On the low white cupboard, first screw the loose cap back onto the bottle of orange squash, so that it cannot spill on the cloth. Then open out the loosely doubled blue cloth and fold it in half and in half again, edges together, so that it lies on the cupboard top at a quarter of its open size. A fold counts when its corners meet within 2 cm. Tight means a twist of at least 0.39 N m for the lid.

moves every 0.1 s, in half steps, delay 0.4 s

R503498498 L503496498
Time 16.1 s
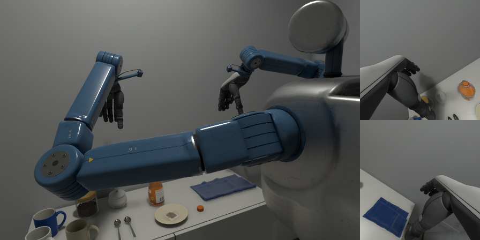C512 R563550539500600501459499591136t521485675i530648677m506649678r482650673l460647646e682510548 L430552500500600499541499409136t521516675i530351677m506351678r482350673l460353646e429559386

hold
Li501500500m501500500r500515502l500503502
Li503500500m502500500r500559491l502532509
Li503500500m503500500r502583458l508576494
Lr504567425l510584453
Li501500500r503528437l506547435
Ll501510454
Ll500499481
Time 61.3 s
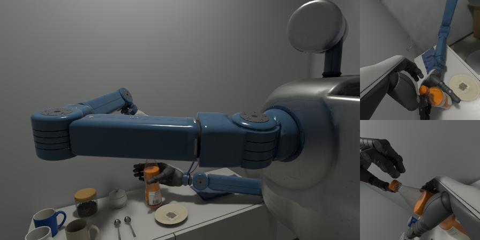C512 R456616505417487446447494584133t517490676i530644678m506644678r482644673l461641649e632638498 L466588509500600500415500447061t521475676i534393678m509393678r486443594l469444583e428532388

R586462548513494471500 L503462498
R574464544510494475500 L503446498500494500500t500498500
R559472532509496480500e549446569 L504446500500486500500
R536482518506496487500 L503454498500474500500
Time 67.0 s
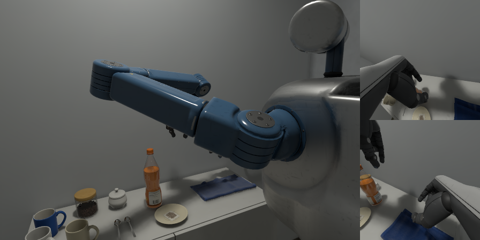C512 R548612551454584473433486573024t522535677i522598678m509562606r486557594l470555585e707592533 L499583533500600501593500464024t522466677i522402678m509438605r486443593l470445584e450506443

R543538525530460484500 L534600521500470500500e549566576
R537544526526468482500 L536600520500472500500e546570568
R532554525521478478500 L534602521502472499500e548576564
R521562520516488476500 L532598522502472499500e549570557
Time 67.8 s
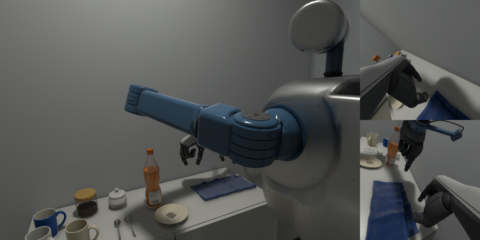C512 R567633565488599495404490525024t522535677i522598678m509562606r486557594l470555585e711583535 L515629543500600500600500509024t521466677i521402678m509439605r486443594l469445585e468530473

L504510500500498500500
hold
R498496497
L498498497502500499500
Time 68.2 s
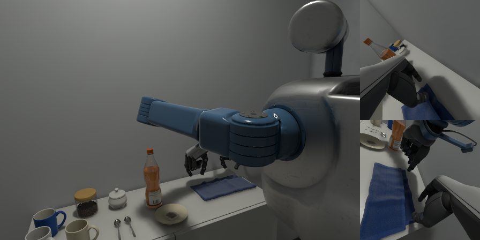C512 R569641568499600499403499524024t522535677i522598678m509562606r486557594l470555585e707584537 L519641546500600500598500520024t521466677i521402678m509439605r486443594l469445585e474540479

hold
R498498497
R495498496
R495498496
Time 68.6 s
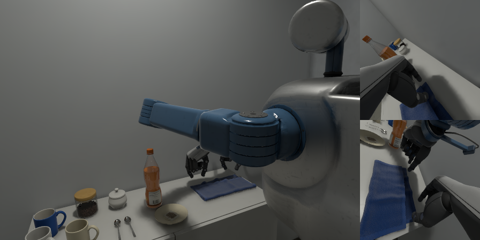C512 R570641568500600500403500524024t522535677i522598678m509562606r486557594l470555585e707584537 L519641547500600500598500521024t521466677i521402678m509439605r486443594l469445585e475540479

hold
R498498497
hold
hold
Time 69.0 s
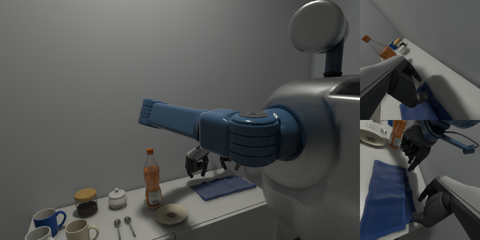C512 R569641568500600500403500524024t522535677i522598678m509562606r486557594l470555585e706584537 L519641547500600500598500521024t521466677i521402678m509439605r486443594l469445585e474540479

R498508497 L500506496
R500520496502500499500 L499520494
R500534496 L498534492e510518508
R499540498 L498542492
R499538498 L500538496
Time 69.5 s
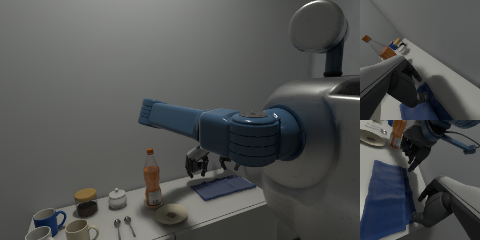C512 R569642568500600500403500524024t522535677i522598678m509562606r486557594l470555585e706584537 L519641546500600500598500521024t521466677i521402678m509439605r486443594l469445585e474540479

R501528497 L501530497
R500516496 L501516497
hold
hold
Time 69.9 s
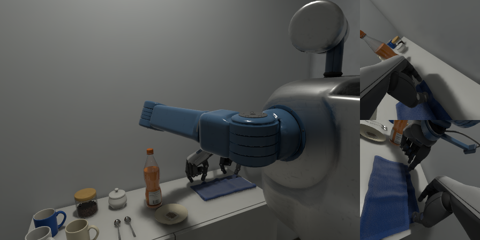C512 R569650567500600500403500524024t522535677i522598678m509562606r486557594l470555585e706588536 L519650546500600500598500521024t521466677i521402678m509439605r486443594l469445585e475544480

L498498497
hold
hold
L498498497
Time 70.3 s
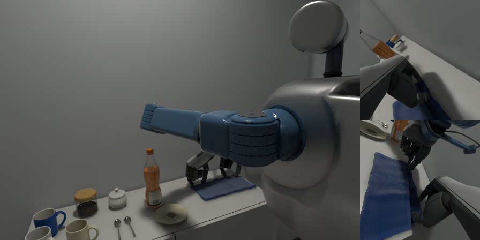C512 R569652567500600500403500524024t522535677i522598678m509562606r486557594l470555585e706589535 L519652546500600500598500521024t521466677i521402678m509439605r486443594l469445585e476546480

L495498496
hold
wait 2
R501500497 L499500498
R501502497 L499502498
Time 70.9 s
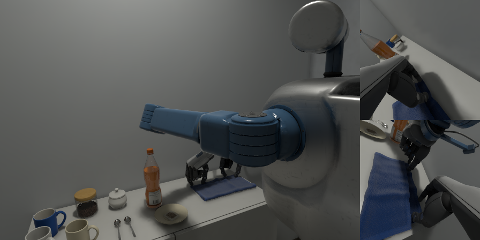C512 R569652567500600500403500524024t522535677i522598678m509562606r486557594l470555585e706589535 L518652545500600500598500521024t521466677i521402678m509439605r486443594l469445585e475546479

R499504498 L498504497
R499504498 L500504496
R498504497 L498504497
R500504496 L499504498
R500504496 L499502498
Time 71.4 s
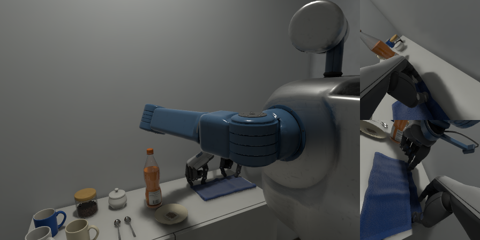C512 R569653567500600500403500524024t522535677i522598678m509562606r486557594l470555585e706589535 L518653545500600500598500521024t521466677i521402678m509439605r486443594l469445585e475546479

Ri499500500
R499502498
hold
Rt499499500 Li500501500
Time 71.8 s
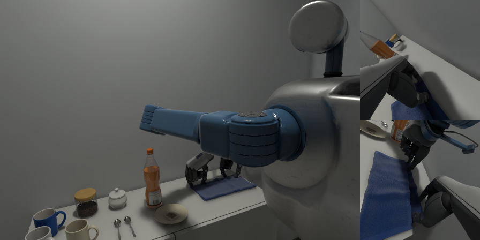C512 R569654567500600500403500524023t521535677i522598678m509562606r486557594l470555585e706589535 L518654545500600500598500521024t521466677i521401678m509439605r486443594l469445585e475547480

L501500497
R501504497 L501502497
Ri499501500 Lt500499500
L498502497t500500499
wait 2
Ri500501500 L499502498
hold
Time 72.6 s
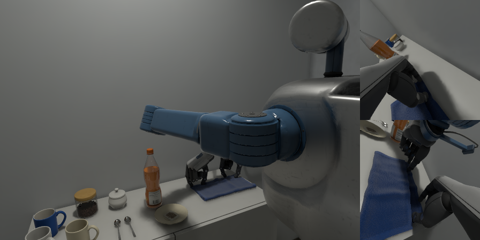C512 R569654567500600500403500524024t521535677i521598678m509562606r486557594l470555585e706589535 L518654545500600500598500521024t521465676i521402678m509439605r486443594l469445585e475547480

hold
Rt500503500i500497500 L499502498500500500500t500498501i500504500
Rt500505500i500496500 L499504498t500497501i500505500
Ri500495500 Lt500496501i500506500
Rt500505500i500495500 Lt500495500i500506500
Rt500505500i500495500 Lt500494500i500506500
R498506497t500505500i500495500 Lt500494500i500506500
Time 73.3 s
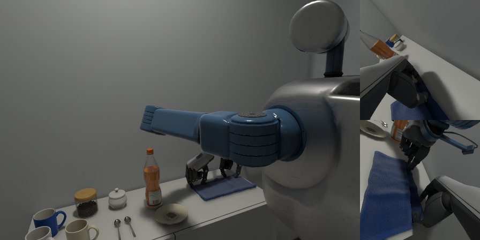C512 R569654567500600500403500524021t521537677i521596678m509562605r486557594l470555585e706589535 L518654546500600500598500521022t521464677i521404678m509439605r486443594l469445585e476547480

Rt500505500i500495500 Lt500494500i500507500
R500504496t500505500i500494500 L500504496t501494500i501507500
Rt500505500i500494500 Lt500493499i501507499
Rt500505500i501493500 L498504497t500493499i501507499
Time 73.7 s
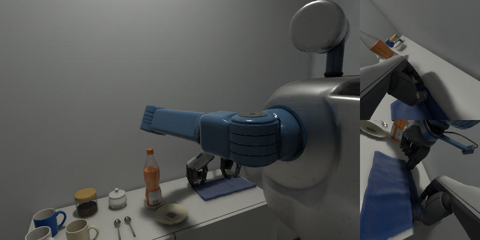C512 R569654568500600500403500524013t521542677i522591678m509562605r486557594l470555585e705589535 L518654546500600500598500521013t521459677i522411679m509439605r486443594l469445585e476547480

Rt500506500i501493500 Lt500493499i501506500
R501506497t500506499i501492499
Rt500506499i501492499 Lt500499499i500505500
R501504497t500505500i500495499 Li500506500
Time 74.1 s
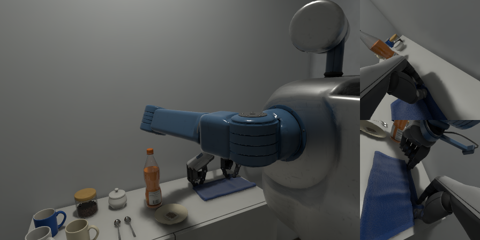C512 R569654567500600501403500524005t521547677i522585679m509562605r486557594l470555585e705589535 L519654546500600500598500521004t521454677i523419678m509438605r486443594l469445585e476547480

Ri500498499 Li501506499
Rt500505500 Lt500497500i500502499
R502506496t500506499 L500504496t502482496i503515495m500500498r500500498l501500498
Rt500507499 Lt503467489i505528487m500501495r500500496l501499496
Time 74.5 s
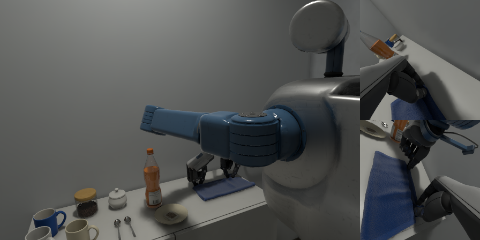C512 R568654567500600500403500524000t521553677i523580679m509562605r486557594l470555585e705590535 L518654546500600500598500521000t521453677i523425679m509438605r486443594l469445585e476547480

Rt501502499 L498504497t505456482i508538480r500500496
Rt502515494i503483494m500500498r500500498l500500498 Lm500500495r500500496l501499496
Rt504529488i506469487m500499495r500500496l500500496 Lm500500495r500500496l501499497
R501504497t505540482i508459481r500500496l501500496 Lm500500496r500499496l501499497
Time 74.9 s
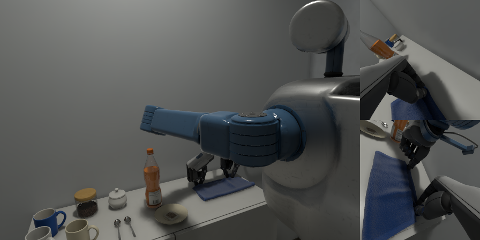C512 R569654567500600501403500524000t521557677i522582679m509562606r486557594l470555585e706589535 L519654545500600500598500520000t522451677i525429678m509439602r486443591l470444582e476548480

Rt505539482m500500495r500500496l501501496 L495506496i508539479m500500496r500499496l500499497
Rm500500495r500500496l501501496 Lm500500496r500499496l500499497
R502506499m500500496r500501496 L497504495m500500496r500499496l500499497
Rm500500496r500501496l500501497 Lm500499497r499499496l500499497
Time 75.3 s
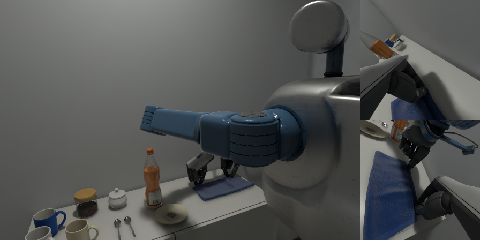C512 R568654567500600500403500524000t521558676i523580678m509561601r486557590l470555582e705590535 L519654546500600500598499520000t521450677i524429678m509439596r486443586l470443578e476548480

Rm500500496r500501496l500501497 Lm500498497r499499497l500499497
Rm500500496r499501496l500501497 Lr499498498
Rm500500496r499501497l500501497 Lm500498498
R502494496m500501497r500501497 L495494496r500498499
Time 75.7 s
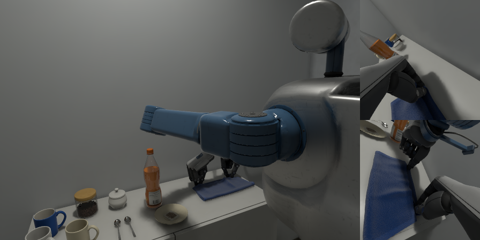C512 R568654567500600500403499524000t521557677i523579679m509562596r486557585l470557577e705590535 L519654546500600500598499521000t521450677i524428678m509439591r486442581l469441574e475548480

R502474496m500501497r500502498l500501498 L495474496
R504448488m500502498 L501446490
R508420474499500498500i508461480r499502499 L511418477497500499500e490458495
R513404457496500498500e502476508 L520404460495500499500e497428495
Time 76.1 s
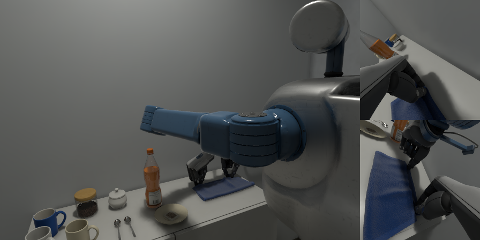C512 R568653567500600500403500524000t521557677i523579679m509562591r486558581l469558573e705589535 L519654545500600500598500521000t521450677i524428678m509436589r486440579l469441572e475548480

R517400443493500497500e510462513 L524402448495500499500e503406501
R520406436492498495500 L528404443492500498500e511392495
R521402438492498495500 L530404442491500496500e519384493
R520406434491498496500 L531406439491500496500e520386488
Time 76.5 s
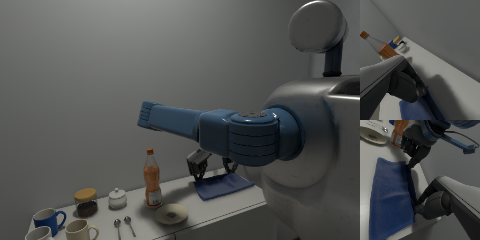C512 R570640563500600500403500525000t521557677i523579678m509564589r486560579l469559572e708584536 L520640542501600499598499521000t521450677i524428678m509436589r486439579l469441572e473538478

R522410428490500495500 L529410433489500497500e525388483
R525414422490500495500 L530412426488500496500e519402477
R527416421490500495500 L530416423487500494500e520402471
R527418421490498495500 L528418422487500494500e519412470
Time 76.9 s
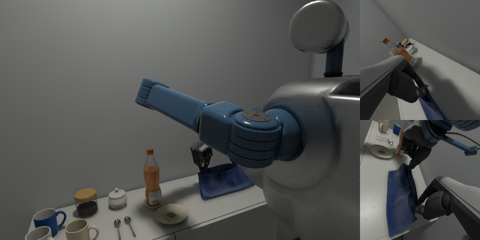C512 R575621551502600495403503524000t521557677i523579678m509564589r485561579l469559572e712576537 L527621530502600496598499521000t521450677i524428678m509436589r486439579l469441572e475515475

R525420419489498493500 L529418424488500496500e528406464
R527422421489500493500 L529420424488500496500e525414461
R528422422489500493500 L530422426488500496500e532410457
R517448447 L520450448488500496500e524440471
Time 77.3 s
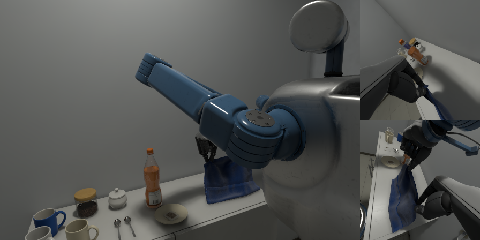C512 R581604535504599490403507524000t521557677i523579678m509564589r485561579l469559572e715568538 L533604515505599490598497521000t521450677i524428678m509436589r486439579l469441572e479493469

R499496487 L501496490495500499500
R484538524497498499500 L484538528
R476556545500498500500 L475558548501498502500
R476558550504500502500 L476560550504500502500
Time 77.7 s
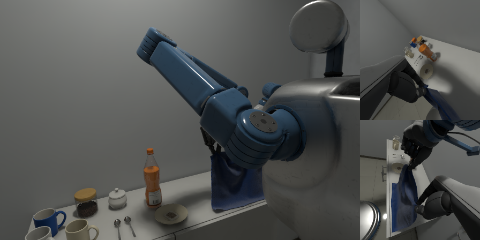C512 R586589521507599485403511524000t521557677i523579678m509564589r485561579l469559572e716561539 L539589501507598484598496521000t521450677i524428678m509436589r486439579l469441572e484475460

R479556546507500503500 L478558544505500501500
R481554542507500503500 L480556540508500502500e494550532
R479556543507500503500 L479556543508500502500e492556533
R478558544507500503500 L479558546508500502500
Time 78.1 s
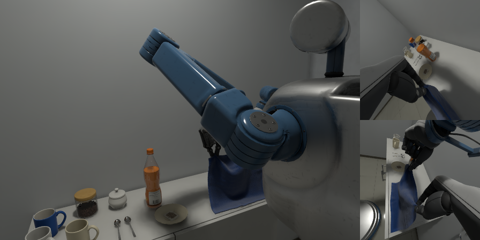C512 R583600529508599485403511523000t521557677i523579678m509564589r485561579l469559572e714567539 L535599509506599484598497521000t521450677i524428678m509436589r486439579l469441572e485482466

R477558547508502505500 L475558548508500502500
R477558547508502505500 L475558548508500502500
R479558546 L477558547508500502500e493566527
R479558546507500503500 L479558546507500503500e489578528
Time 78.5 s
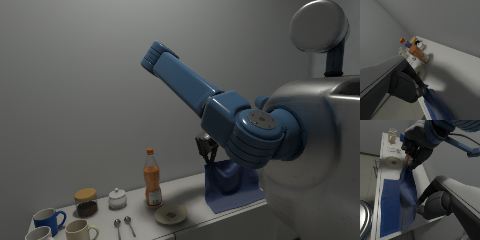C512 R579611538506599488403509523000t521557677i523579678m509564589r485561579l469559572e712572538 L531611519505599487598497521000t521450677i524428678m509436589r486439579l469441572e484491472

R477556547508500505500 L476558545507500503500e494568525
R477558547508500505500 L477556547509500504500e495568522
R479558546508500505500 L478556549509500504500e488580519
R479558546508500505500 L479560546508500502500e493578519
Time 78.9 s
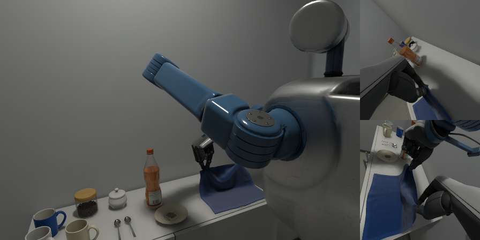C512 R574624549505599491403507524000t521557677i523579678m509564589r485561579l469559572e710578538 L526624529504599490598498521000t521450677i524428678m509436589r486439579l469441572e483503477

R477556547507500503500 L477558547508502502500e493582516
R479554546507502503500 L479556546508502502500e497578514
R479550543507502503500 L479550543508500502500e500568512
R482542539507500503500 L480542540508500502500e498570508
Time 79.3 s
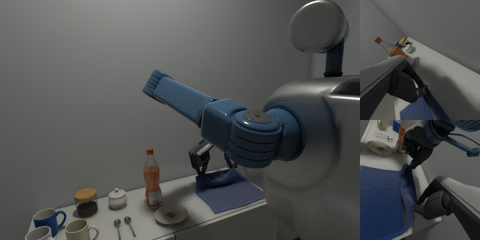C512 R569638560503600495403504524000t521557677i523579678m509564589r485561579l469559572e706583537 L520638541502600494598499521000t521450677i524428678m509436589r486439579l469441572e482517481

R482530536507500503500 L482532536508500502500e500564507
R483522534 L484526531
R483518529504500502500 L485520530505500501500
R487514522504500502500 L490514522
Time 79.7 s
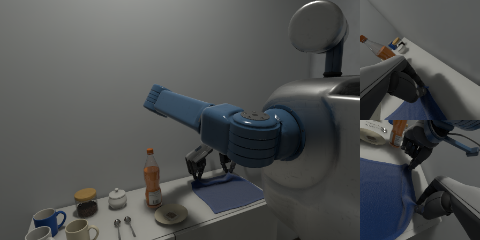C512 R566647569502600497403502524000t521557677i523579678m509564589r485561579l469559572e701587538 L517647549501600497598500521000t521450677i524428678m509436589r486439579l469441572e481531483

L495506510
hold
R500496496503500501500 L498496497503500501500
hold
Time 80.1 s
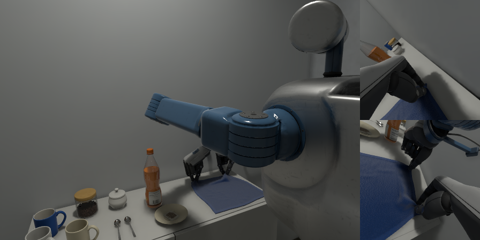C512 R562652575501600499403501524000t521557677i523579678m509564589r485561579l469559572e698590538 L514652555500600499598500521000t521450677i524428678m509436589r486439579l469441572e482538484

R499498498
Rt504534484i506466483m500499501r500500501l500500501 Lt504464485i507535482m500501502r500500501l500500501
Rt502512494i503486493m500501504r500499502l502497503 Lt502484494i502512494m500502507r500502506l501501502
Rt500487499i499510499m500496510r500498507l502496507 Lt500507499i498484500m500499510r500503512l501503506
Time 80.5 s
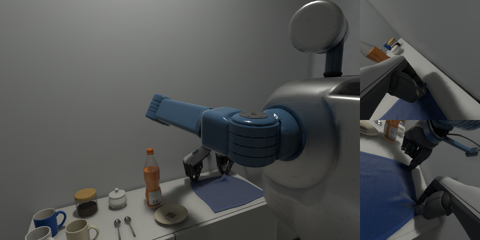C512 R562652576500600500403500524000t521557677i523579678m509564589r485561579l469559572e698590538 L514652556500600500598500521000t521450677i524428678m509436589r486439579l469441572e482538484

Rt499478501i497518500m500498508r500497512l501497510 Lt500516500i498476500m500501512r500501508l501503510
Rt499476501i497520501m500500504l500499508 Lt500519501i498474499r500500503
Rt500487501i499511501m500500503r500499506l500501504 Lt500511501i499486500m500502505r500500503l501501505
Rt500497500i500502500m499500503l501501502 Lt500503500i499497500r500501504l500500502
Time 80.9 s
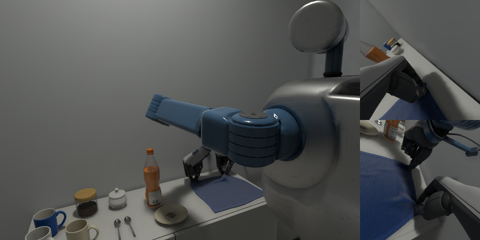C512 R562652576500600500403500524000t522552675i523584677m509562597r486558585l470555578e698590538 L514652556500600500598500521002t521451675i523420678m509436598r486442588l469443577e482538484

Ri500499500m499500503l501500501 Lr500500503
R498490497m500500503 L501488497t500499500r500501502l500500501
R498478497m500500503 L501468497i500501500
R501462495m500500503 L502450492500506500500
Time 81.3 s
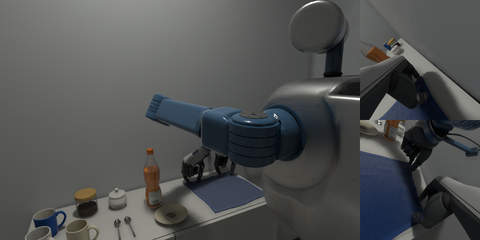C512 R562652576500600500403500524026t521533677i522599678m509562601r486557593l469556584e698590538 L514652556500600500598500521026t521466676i521400678m509439605r486442592l470444584e482538484

R505448490500502500500e502476511 L505444481500518500500e484460489
R509448485500512500500 L507454470500532500500e475456478
R513460478500526500500 L510468463500546500500e470460474
R517476473500538500500 L513482459500554500500e465468470
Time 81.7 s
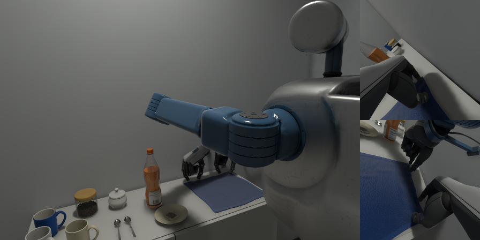C512 R563648575500600501403500524025t521534677i522599678m509561605r486557594l470555585e698589538 L514646555500600500598500518024t521465676i521401678m509439605r486443594l469444585e481535483

R519482470500542500500 L513490457502556499500e463472466
R524492462497542499500 L516494453503556498500e457476461
R526498454496540500500 L517502447504554495500e452486456
R528504450495540503500 L518506445506554494500e450492453
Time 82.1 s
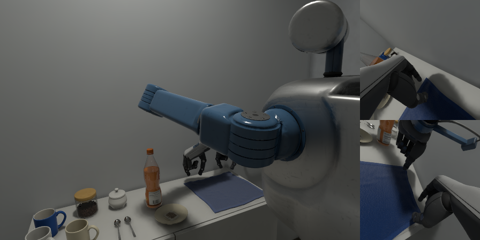C512 R565641572499600501408499539025t521534677i522599678m509561605r486557594l470555585e702586538 L516640549499600500599501490024t521465676i521401678m509439605r486443594l469444585e475525478

R532510448494540506500 L519510444507554493500e444506447
R532514445494540506500 L521512445507554493500e430530435
R532516445493540504500 L519512446506554491500e428538429
R527516448493538504500 L517514447506554491500e430542423
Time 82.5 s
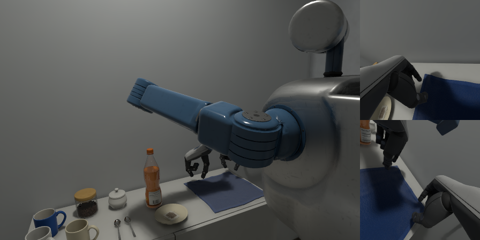C512 R571640563496600498426498568025t521534677i522599678m509561605r486557594l470555585e707588535 L520641538502600503585500448024t521465676i521401678m509439605r486443594l469444585e466520469

R524512455493534504500 L518512449507552493500e433548421
R521512461495526503500 L515512456506542494500
R516508472496520500500 L511508468506532494500e458532443
R510506482497512499500 L506506480504520495500e470528458
